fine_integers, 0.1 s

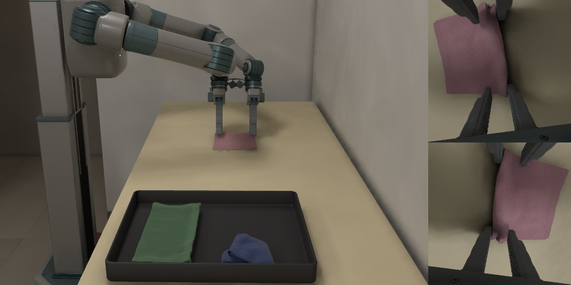R 484 56 26, 0 -37 -93, 0 -93 37, 30. L 619 56 24, 0 -38 -93, -1 93 -38, 30. Base. Camera 518 -1888 653, -3 94 -33, 100 3 -1
48394,5579,2552,27574,26,-30,3006,61858,5601,2388,153,-30760,6039,2973,0,0,0

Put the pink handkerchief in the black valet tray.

48397,7189,2679,28091,15,32,3006,61896,7301,2602,141,-30951,5249,2973,1,-1,-2
